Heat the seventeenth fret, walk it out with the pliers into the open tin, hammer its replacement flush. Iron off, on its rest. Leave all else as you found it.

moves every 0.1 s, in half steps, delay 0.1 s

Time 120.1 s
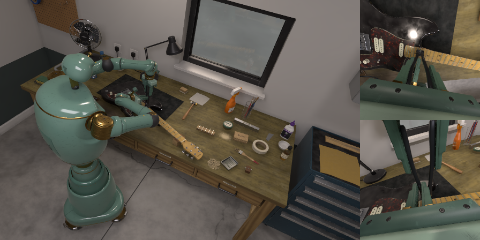C543 R471768586569534563569495427009e486742502 L473757583495600499568502427043e404712591

R501498498 L498492499
hold
hold
L498498499
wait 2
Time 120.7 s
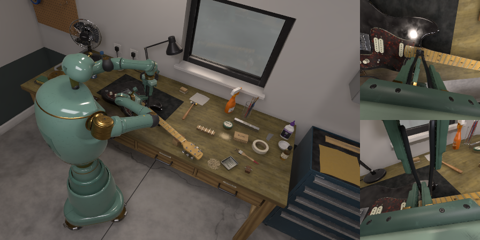C543 R471768586569535563569495428009e486742502 L473757583495600499568502427043e404712591

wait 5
L498498499500500500540
L498498499500500500540
L498498499500500500540
L501500498500500500529
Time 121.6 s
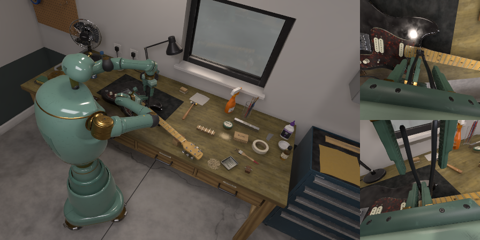C543 R471768586569535563569495427009e486742502 L472757583495600499568502427079e404712591

hold
hold
hold
hold
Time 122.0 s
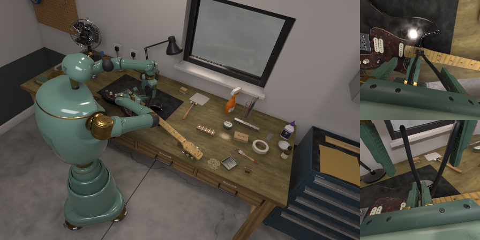C543 R471768585569535563569495427009e486742502 L473757583495600499568502427108e404712591

hold
hold
L496498498
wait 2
R499496497 L502498496502500501500
R506494492506500505500 L510494489507500508500
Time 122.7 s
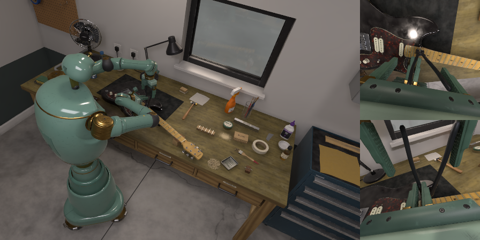C543 R471768586569535563569495427009e486742502 L472757583495600499568502427108e404712591

R512494488513500511500 L518492482512500512500
R517494497506500510500 L523492494506500510500
R517500511495500506500 L520496514497500505500
R508502515491500500500 L506504521493500501500
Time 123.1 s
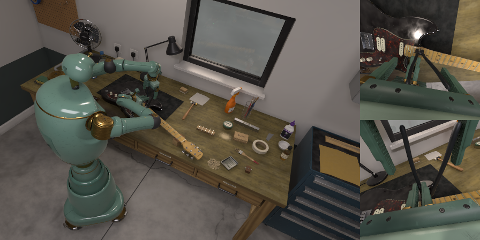C543 R473767584567536565569503427009e488742499 L476756581489599504568510427108e410710582

R499504511492500494500 L496506513493500496500
R493504505493500492500 L492504507493500492500
R492506503495500493500 L491504505495500493500
L494504504495500496500
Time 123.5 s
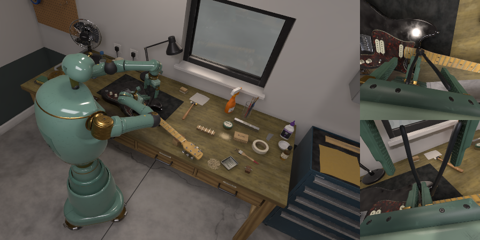C543 R474768587568539563569497427009e487741501 L476757584490600498568505427108e410711582

hold
hold
hold
R497506501 L499498502
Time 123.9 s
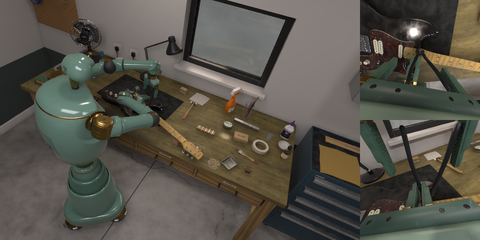C543 R473768587569538562569495427009e486741501 L476757585492600496568503427108e408712585

Re500494504 L496498503500500500460
R497504501 L497498501500500500460
R497504501 L499500502500500500460
L499500502500500500460
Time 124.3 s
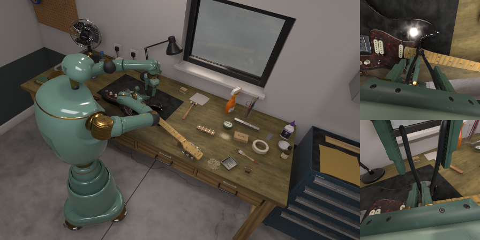C543 R473768588569538562569495428009e486740502 L475757585492600496568503427067e408712586

R501504498499500502500 L500500500500500500460
L501500498500500500490
L499500497500500500490
L499500497500500500490
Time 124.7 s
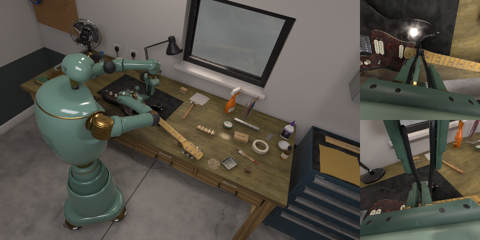C543 R473768588568538563569495428009e486740502 L475757586492600496568503427043e408712586

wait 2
L498498499
R500502500 L498496499
R501500498 L498494499
R499498497 L499492497
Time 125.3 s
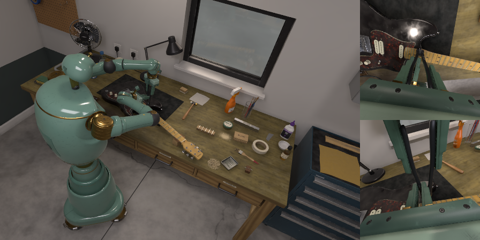C543 R473768588568538562569495428009e486740502 L475757586492600496568502427043e408712586

R499496497 L499490497
R499496497 L498490499
hold
R500500500
